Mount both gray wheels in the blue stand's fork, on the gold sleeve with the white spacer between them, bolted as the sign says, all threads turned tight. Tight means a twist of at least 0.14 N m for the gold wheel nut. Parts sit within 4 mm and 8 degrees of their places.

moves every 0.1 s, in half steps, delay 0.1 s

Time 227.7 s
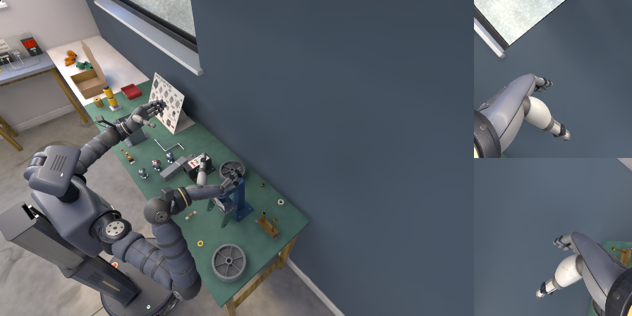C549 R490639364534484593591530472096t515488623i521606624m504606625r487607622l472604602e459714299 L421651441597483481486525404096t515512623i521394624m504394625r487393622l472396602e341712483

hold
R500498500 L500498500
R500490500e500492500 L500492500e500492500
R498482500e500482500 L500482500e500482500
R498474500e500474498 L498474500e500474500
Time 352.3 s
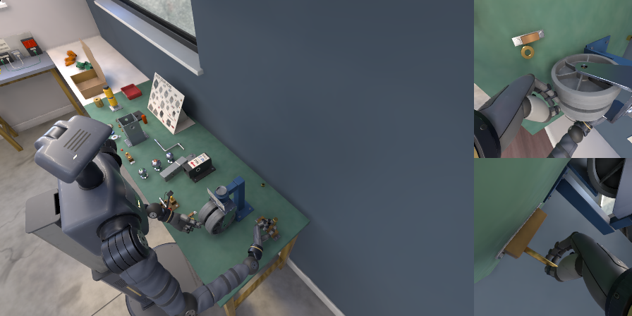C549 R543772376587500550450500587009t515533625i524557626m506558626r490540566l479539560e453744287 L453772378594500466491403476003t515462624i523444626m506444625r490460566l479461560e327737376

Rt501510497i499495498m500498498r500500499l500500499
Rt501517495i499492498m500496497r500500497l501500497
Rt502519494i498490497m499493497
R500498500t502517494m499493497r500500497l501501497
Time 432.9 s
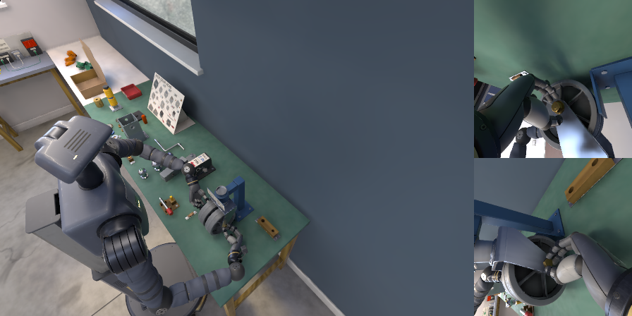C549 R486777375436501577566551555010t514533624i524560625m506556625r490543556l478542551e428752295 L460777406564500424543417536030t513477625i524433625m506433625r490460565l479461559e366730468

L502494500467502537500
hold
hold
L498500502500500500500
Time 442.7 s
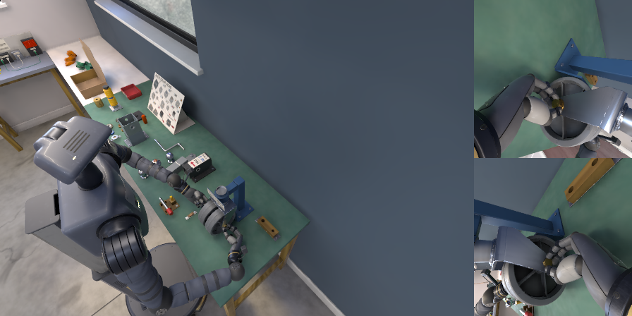C549 R486777375436501577566551555010t515533624i524560625m506555625r490543556l478542551e428753295 L460776406563502423455419462011t519466624i522436625m505445624r490457556l478459551e345736459

hold
L510494512t493465482i492520491m500510495
hold
Lt498473488i493515493m500507496
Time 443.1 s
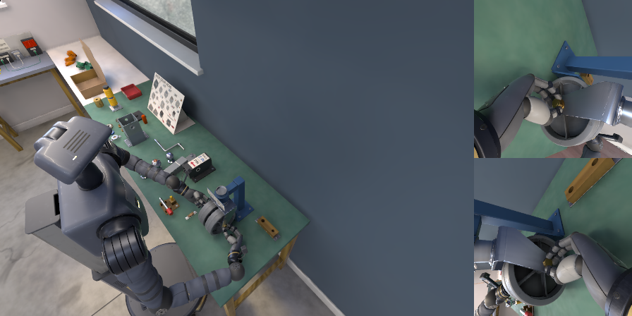C549 R486777375436501577566551555010t515533624i524560625m506555625r490543556l478542551e428752295 L460776406563501423452422459009t519466624i527440625m505445624r490457556l478459551e345736458

L508496510t498490497i499506498m501503499
Lt501501500i503501500m501499500
Lt500502500i503499500m501497500
Lt500503500i502498500m501496500
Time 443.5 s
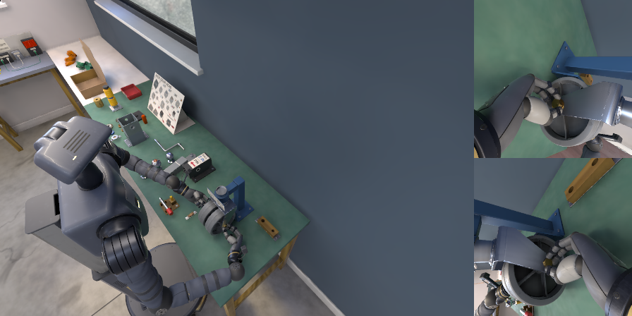C549 R486777375436501577566551555010t515533624i524560625m506555625r490543556l478542551e428752295 L460777406564501423452423459011t520468624i528439625m504445624r490457556l478459551e345736458

Lt499503499i502496499m501494500
Lt497509500i499491500m501485501r500502503l500500503
Lt496509500i496492501m502485501r500501503l500501503
Lt497505501i496495501m501489501r500502507l501502506
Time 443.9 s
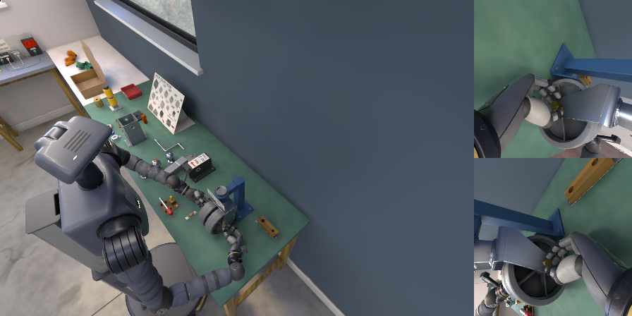C549 R486777375436500577566551555010t515533624i524560625m506555625r490543556l478542551e428752295 L461776407564501423451423459030t517476624i528431625m506431624r490458559l478459553e345736458

Li496498501m501498501r500500504l500501503
Rt504514496i498489496m500497499 Lt499505500i498493500m500496500r500500504l500500503
Rt500499500i500499500m500499500 Li498493500m500496500r500500502l500500502
Rt500498500i500501500m500502500 Lt499505500i499495500r500500502
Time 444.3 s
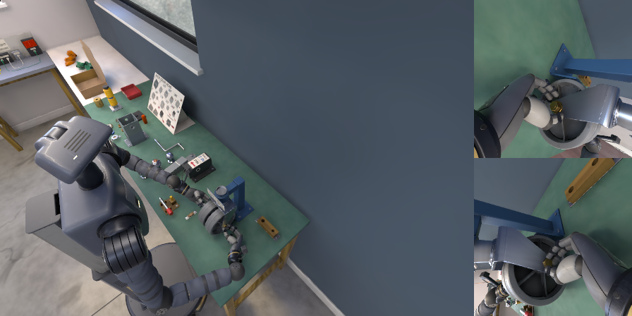C549 R486777375436500577566551555011t515532624i524560625m506555625r490543556l478542551e428752295 L461776407564501423451423459039t516480624i525426626m507426625r490459563l478460557e345736458

Rt500498500i500503500m500503500
Rt501497500i500504500m500504500 Lr500501501l500500501
Rt501493500i500509500m500512500r500499502l500499501 L498500500r500501501
Rt502483500i501519500m500521499r500500504l500500503 Lr500501501
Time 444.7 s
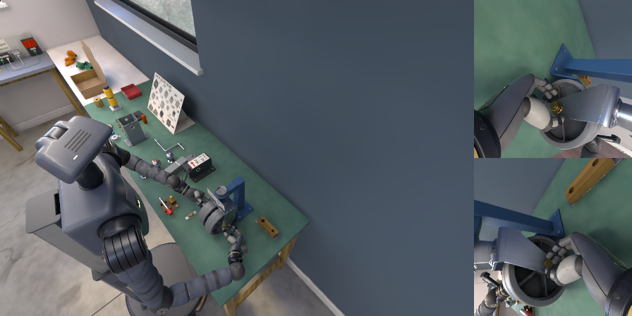C549 R486777376436500577566551555016t514530624i524563625m506559625r490543556l478542551e428752295 L461776407564501423451423459046t515484624i524423626m507423625r490459565l478460559e345736458

Rt502481500i500520500m500523499r500499504l500499503
Rt501490501i499511500m500518500r500497504l501498506
Rt500499500i499499500m500503500r500498504
Rt500503500m500496501r500498504l500500503 Ll501501501
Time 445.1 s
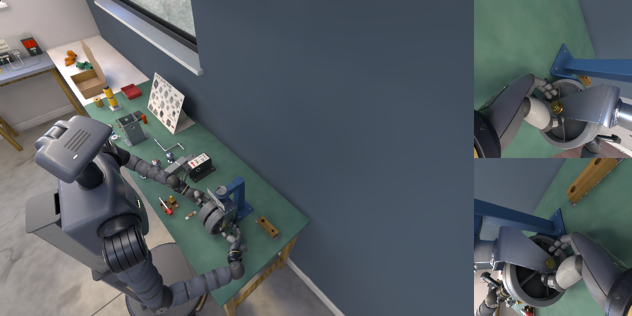C549 R486777376436500577566551555055t515513624i524582625m506583624r490540561l478540556e428753295 L461776407564500423451423459046t515484625i524423626m507423625r490460566l478460559e345736458

Rt499503500i500496500m500494501r500500502l500500502
R508498490r500500502 L492498508
R520496476 L478496524
R525490462498500502500r500500502 L465490533
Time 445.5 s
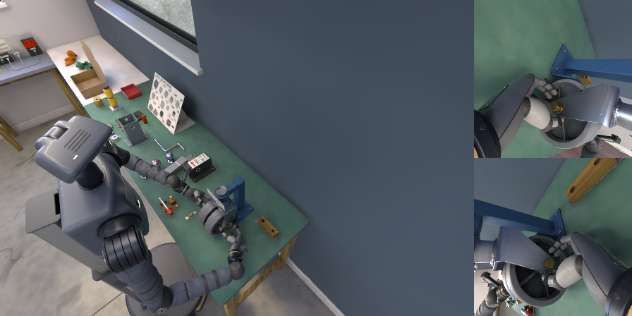C549 R487777375436500577566551555046t515516624i524577625m506577625r490540565l478539559e429752294 L460776408564501423451423459046t515484625i524423626m507423625r490460566l479461560e343734460

R525482450496500504500 L455482533
R517470442496500506500 L448470527
R507458438492500510500 L442460517
R497452438490500512500 L438452509
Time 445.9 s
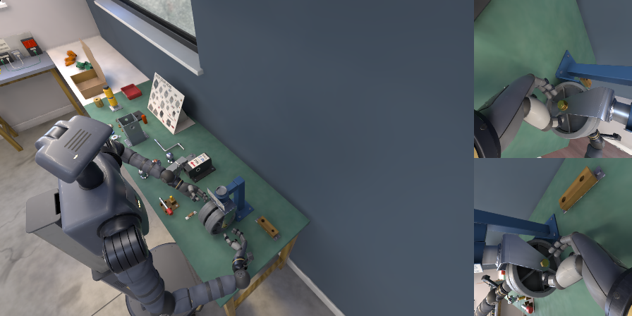C549 R492772363436500577564556553046t515516624i524577625m506577625r490540566l478539559e431750286 L449771415564501423451423458046t515484625i524423626m507423625r490460566l479461560e333724466

R495450438490500512500 L438450505
R495454444490500512500 L444452505
R495460454492498510500 L454460505
R497474468494498506500 L468474503
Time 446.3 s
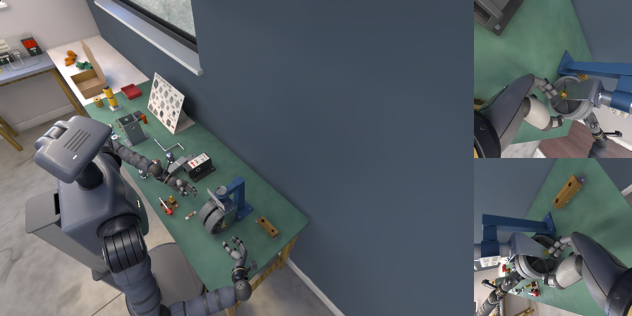C549 R491761350436501577559565548046t515516624i524577625m506577625r490540566l478539559e430745275 L436760416564501423451423458046t515484625i524423626m507423625r490460566l479461560e322713468

R500488486 L486488500
R500498498500500502500
hold
hold
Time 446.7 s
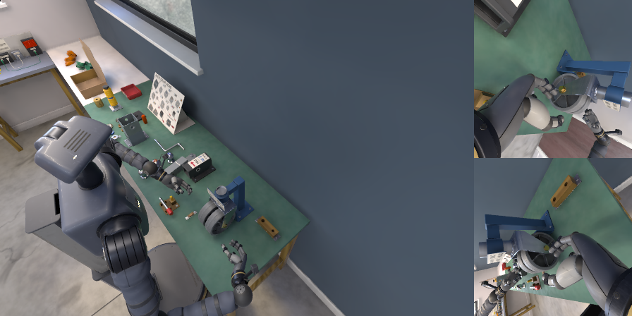C549 R490759347436500577557567547046t515516624i524577625m506577625r490540566l478539559e431744274 L433758417564501423451423459046t515484625i524423626m507423625r490460566l479461560e320711468

R500500500
hold
L500500498
hold
hold
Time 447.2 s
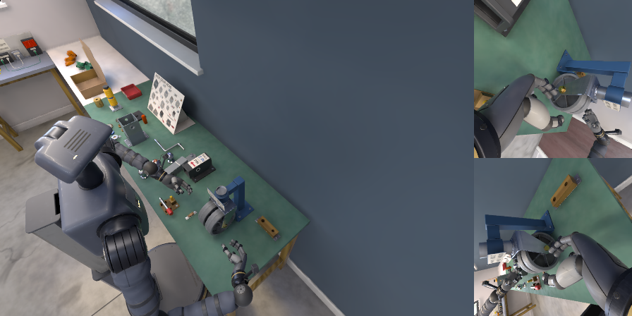C549 R490759348436500577557567547046t515516624i524577625m506577625r490540566l478539559e431744274 L433758416564501423451423459046t515484625i524423626m507423625r490460566l479461560e320711468

hold
hold
hold
hold
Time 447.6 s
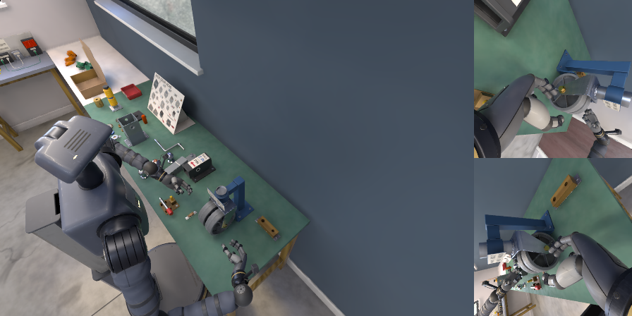C549 R490759348436500577557567547046t515516624i524577625m506577625r490540566l478539559e431744274 L433758416564501423451423459046t515484625i524423626m507423625r490460566l479461560e320711468

hold
hold
hold
hold
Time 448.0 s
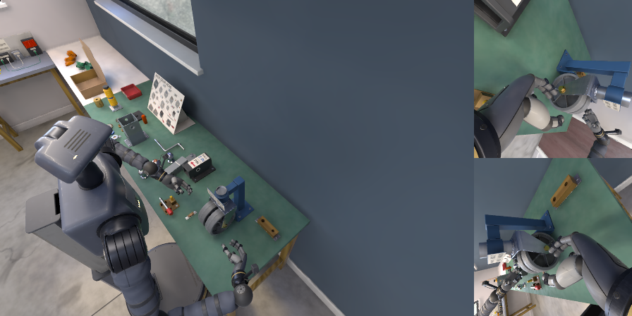C549 R490759348436500577557567547046t515516624i524577625m506577625r490540566l478539559e431744274 L433758416564501423451423459046t515484625i524423626m507423625r490460566l479461560e320711468

done
